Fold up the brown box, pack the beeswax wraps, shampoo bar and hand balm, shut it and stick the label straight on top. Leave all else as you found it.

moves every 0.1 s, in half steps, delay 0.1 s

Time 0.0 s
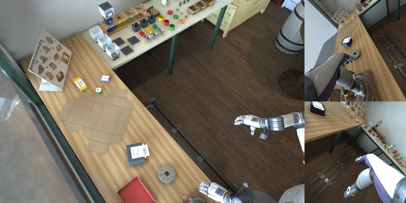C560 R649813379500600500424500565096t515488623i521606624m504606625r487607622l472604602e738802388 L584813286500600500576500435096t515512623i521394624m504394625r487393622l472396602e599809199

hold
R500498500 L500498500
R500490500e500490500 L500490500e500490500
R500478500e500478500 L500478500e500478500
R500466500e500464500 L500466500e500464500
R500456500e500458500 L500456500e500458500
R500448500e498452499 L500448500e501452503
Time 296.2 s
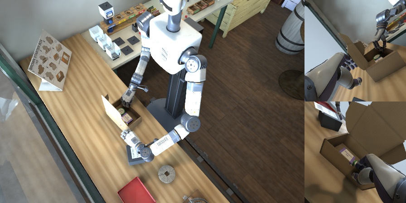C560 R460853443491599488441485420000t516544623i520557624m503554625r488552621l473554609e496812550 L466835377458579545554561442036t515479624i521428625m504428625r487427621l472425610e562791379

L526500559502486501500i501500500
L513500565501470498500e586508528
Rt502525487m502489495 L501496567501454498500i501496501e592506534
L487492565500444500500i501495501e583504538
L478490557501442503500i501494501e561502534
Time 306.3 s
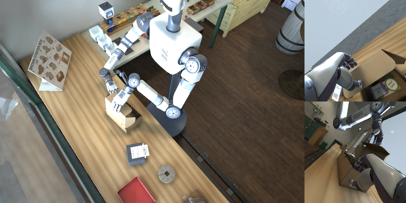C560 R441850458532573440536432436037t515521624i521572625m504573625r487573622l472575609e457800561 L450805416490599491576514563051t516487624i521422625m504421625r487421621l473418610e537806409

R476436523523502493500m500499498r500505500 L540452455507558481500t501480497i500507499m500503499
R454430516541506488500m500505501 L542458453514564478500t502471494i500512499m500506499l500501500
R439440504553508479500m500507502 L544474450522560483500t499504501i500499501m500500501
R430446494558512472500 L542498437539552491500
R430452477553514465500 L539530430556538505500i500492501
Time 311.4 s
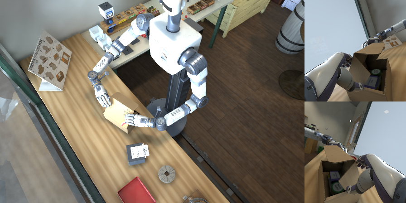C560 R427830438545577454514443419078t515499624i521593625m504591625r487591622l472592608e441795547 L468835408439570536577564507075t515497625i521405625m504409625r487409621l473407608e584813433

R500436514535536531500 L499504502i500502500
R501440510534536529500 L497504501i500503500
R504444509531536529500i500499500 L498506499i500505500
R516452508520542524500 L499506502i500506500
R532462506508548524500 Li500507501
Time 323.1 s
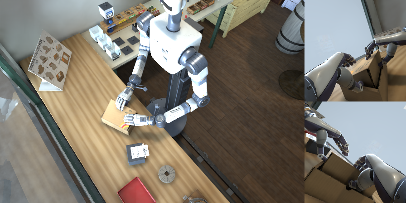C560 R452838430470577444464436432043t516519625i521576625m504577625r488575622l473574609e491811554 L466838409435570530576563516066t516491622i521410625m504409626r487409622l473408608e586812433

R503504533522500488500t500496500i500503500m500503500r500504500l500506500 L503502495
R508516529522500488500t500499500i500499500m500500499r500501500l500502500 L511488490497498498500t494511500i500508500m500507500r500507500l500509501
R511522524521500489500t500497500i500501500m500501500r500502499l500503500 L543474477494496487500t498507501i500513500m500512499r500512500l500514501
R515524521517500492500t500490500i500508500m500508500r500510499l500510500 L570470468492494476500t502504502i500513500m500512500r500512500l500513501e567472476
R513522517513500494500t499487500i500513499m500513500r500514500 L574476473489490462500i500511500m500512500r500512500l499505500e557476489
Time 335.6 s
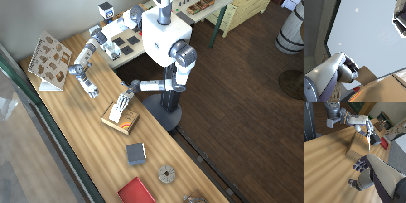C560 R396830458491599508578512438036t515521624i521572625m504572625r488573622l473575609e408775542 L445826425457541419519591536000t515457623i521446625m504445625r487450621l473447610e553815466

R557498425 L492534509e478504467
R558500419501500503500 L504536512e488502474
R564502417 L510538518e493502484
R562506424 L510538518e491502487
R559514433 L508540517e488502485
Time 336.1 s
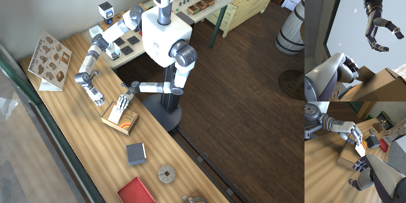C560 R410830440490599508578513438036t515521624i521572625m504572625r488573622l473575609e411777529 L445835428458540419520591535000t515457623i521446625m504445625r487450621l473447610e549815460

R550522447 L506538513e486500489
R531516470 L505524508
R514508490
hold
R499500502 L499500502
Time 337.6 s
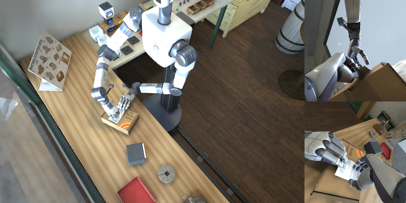C560 R436840419490599508578513438036t515521624i521572625m504572625r488573622l473575609e422783509 L446841431458541419520591535000t515457624i521446625m504445624r487450621l473447610e547815459

R501524498 Lt500497499i500503499m500501499
R497514501i500502501 Lt500500499i500499500m500499500r500499500l500499500
R496512502i500504501 Lt500502500i500497500m500497500r500498500l500497500
Ri500505501 Lt500504499i500494500m500494500r500496500l500495500
Ri500506501m500501500 Lt500509500i500493501m500494501r500490500l500492500
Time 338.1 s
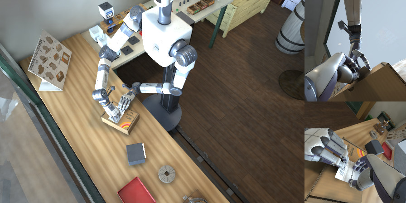C560 R437843419491599507578511439035t515521624i521569625m504572625r488573622l473575609e425784508 L446841431458541419520591535001t515460624i521445625m504444624r487448621l473445609e547815458

Ri500507501 Lt500510500m500495501l500494500
Ri500507502 Lt500509501i500497501r500493501l500494500
Ri500508502 Lt500506500i500498500l500495500
Lt500504500m500499500r500498501
Ri500509502 Lr500499500
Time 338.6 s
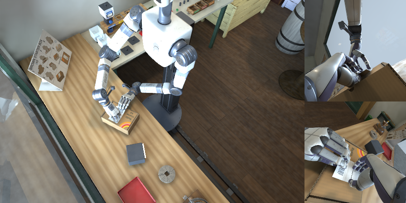C560 R437843419491599507578511438035t515521625i521569625m504573625r488573622l473575609e425784508 L446841431458540419520591535018t515471624i521438625m504438625r487438622l473436610e547815459

Lt500502500
Ri499510501 Lt500501501
Ri499511501
hold
Ri500511501 Lt500501501
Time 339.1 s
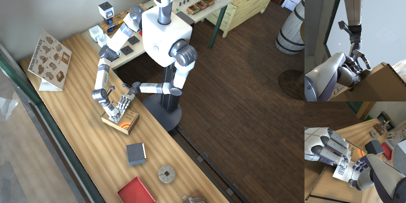C560 R437843419491599507578511438036t515521625i521570625m504573625r488573622l473575609e425784508 L446841431458541419520591535018t515471624i521438625m504438625r487437622l473434610e547815459

Ri500512501
hold
Ri500512502 L500502500t499500500
Ri500512502 L505500508
Ri500513502 L509500515
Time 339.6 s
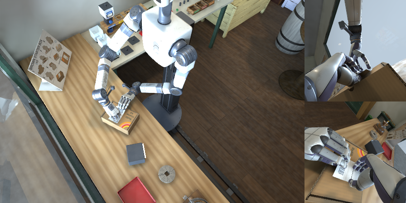C560 R437843419491599507578511439036t515521625i521571625m504573625r488573622l473575609e424784508 L446841431458541419520591535018t515471625i521438625m504438625r487437622l473434610e547815459

L511500524t500499499
L513498527500500500500
L513498527t500499499e506500506
L510498518e502500497
L505500508
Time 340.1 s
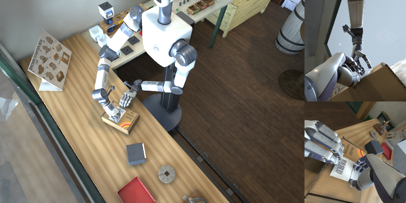C560 R437842419491599507578511438038t515521625i521574626m504573625r488573622l473575609e424784508 L449840437458540419520591535016t515469624i521438625m504438625r487437622l473434610e549815461

hold
L499502497
Ri500509501
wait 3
L498502496
Ri500508500
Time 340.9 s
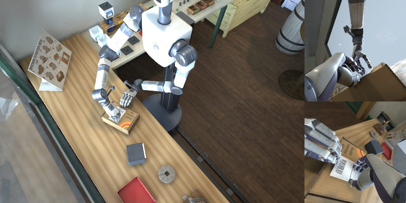C560 R437842419491599507578511438037t515521624i521573626m504573625r488573622l473575609e424784508 L449840437458540419520591535016t515469624i521438625m504438625r487437622l473434610e549815460

L498502496
hold
hold
L520482510503500499500t500505500i500495500m500495500r500495500l500496500
Ri500507501 L543466518t500517500i500483500m500483500r500483500l500484500
L572462498507500497500t500528501i500473500m500477501r500476500l499477500
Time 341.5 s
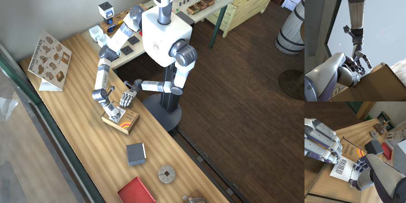C560 R437843419491599507578511438037t515521624i521574625m504573625r488573622l473575609e425784508 L450839438458541419520591535018t515469624i521437625m504437625r487436622l473434610e550815460

R500512504 L585470466510500495500t500535500i500466500m500471501r500466500l499471495e599492470
R506512513i500506502 L594474445513500494500t501529499m500472500r501477501l500479494e606484456
R513512525 L594474441512500496500i500487499m500479499r500485499l500486493
R518512535 L593474443512500496500i500493498r500491499l500493496
R518514542i502505501 L594476445510500495500t500502499l500495497
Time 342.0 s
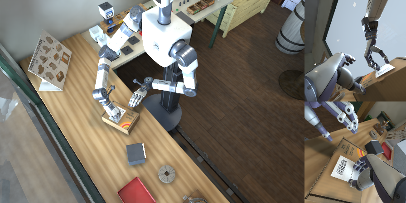C560 R437842420491599506578511438038t515521624i520574626m504573625r488573622l473575609e424785510 L471832431459550423524587543096t515510624i521398625m504398626r488399623l472400605e574812454

R517514541 L585476452510500495500i500497499
R516512538i502501500 L572480458508500495500l499496498e571460459
R517512537i502499500 L543488473e540474471
R515506536i502498500 L517496487501498498500
R506478528
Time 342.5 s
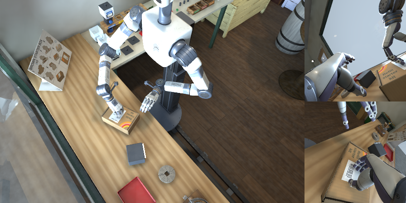C560 R442843428491599506578511438039t515521624i521577626m504573625r488573622l473575609e423788518 L490827420461557428527582550096t515512623i521394624m504394625r487393622l472397603e595803444

R490450520502504501500t500494500i501505500m500506500r500507500l500506500
R462444516498516499500t500482500i499516499m500517500r500518500l500514500
R437466529497526498500t500471499i499526499m500523501r500523502l500523496e471484550
R421490535495534497500t500473499i499525498m500527500r500522500l500519494
R414498538493536496500r500515499l500514494
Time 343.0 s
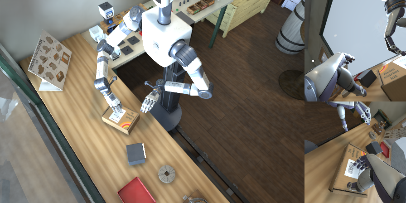C560 R437835434492599507572511431069t515506625i522591626m504587626r488589623l472590609e418786526 L490827420461557428527582550096t515512623i521394624m504394625r487393622l472396602e595803445

R414502538494536494500t500492499r500511498l499509495
R415502537493536496500l499506497
R414502535495536497500m500501500l499504498
R415502537495534497500
R419500534495534497500
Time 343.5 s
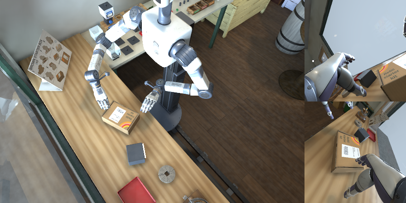C560 R416835443497600503547504412096t515488623i521606624m504606625r488606621l472603603e415785542 L490827420461557428527582550096t515512623i521394624m504394625r487393622l472396602e595803445

R430502532495530497500
R458502518497518498500
hold
hold
R501500498
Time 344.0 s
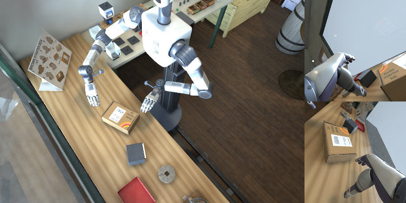C560 R402835449500600500529500404096t515488623i521606624m504606625r488607621l472604602e414784549 L490827420462557428527582550096t515512623i521394624m504394625r487393622l472396602e595803445

hold
hold
hold
R502498501 L501500503
hold
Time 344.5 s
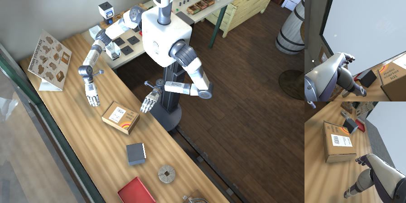C560 R402835449500600500529500404096t515488623i521606624m504606625r488607621l472604602e414784549 L490827420462557428527582550096t515512623i521394624m504394625r487393622l472396602e594803445

hold
hold
hold
hold
hold
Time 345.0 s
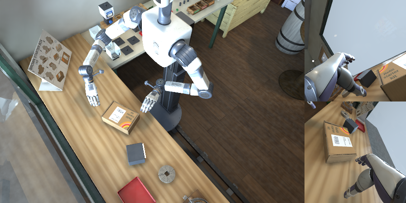C560 R402834449500600500529500404096t515488623i521606624m504606625r488607621l472604602e414784549 L490827420462557428527582550096t515512623i521394624m504394625r487393622l472396602e595803445

hold
hold
hold
hold
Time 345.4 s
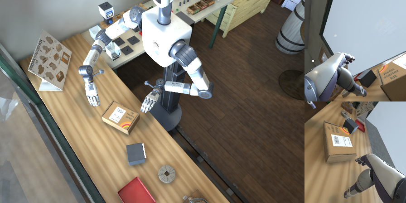C560 R402835449500600500529500404096t515488623i521606624m504606625r488607621l472604602e414784549 L490827420462557428527582550096t515512623i521394624m504394625r487393622l472396602e595803445

hold
hold
hold
hold
hold
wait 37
done
